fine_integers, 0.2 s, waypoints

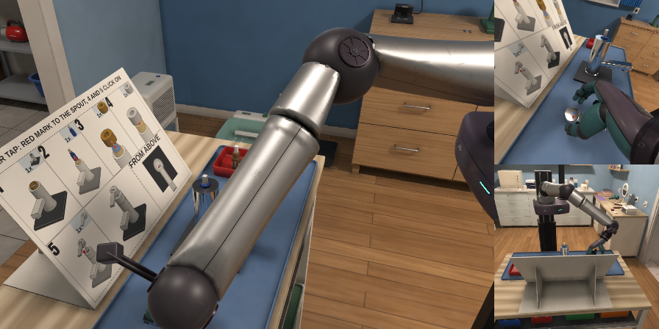R 654 199 51, 44 -9 -89, -20 -98 0, 51, tips 15 14 124, 24 79 125, 6 80 125, -10 40 66, -21 39 59. Base. Camera 478 631 614, 7 -83 -56, -100 -8 0
65400,19912,5085,29971,-3101,7157,5110,1512,1358,12427,2357,7946,12532,645,7989,12549,-976,4014,6607,-2102,3915,5913,0,0,0

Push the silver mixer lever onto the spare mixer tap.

65610,20020,3702,29929,-3219,7138,4346,1512,1800,12426,2357,7458,12531,645,7500,12548,-997,3967,6588,-2071,3917,5929,2,-7,-1
